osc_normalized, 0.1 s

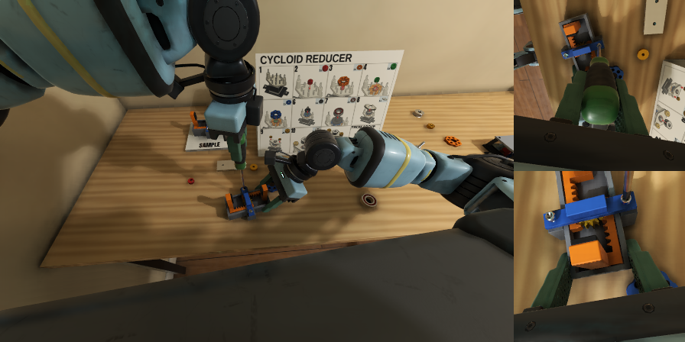R 404 -63 22, -8 61 -79, 99 13 0, 56. L 436 -13 205, -2 0 -100, 93 -37 -2, 29. Base. Camera 195 -11 467, 56 -9 -82, -16 -99 0

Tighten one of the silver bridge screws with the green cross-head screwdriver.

[0.000, 0.000, 0.000, 0.000, 0.000, 0.000, 0.17, 0.002, -0.004, 0.000, 0.000, 0.002, -0.346, 1.00, 0.000, 0.000, 0.000]
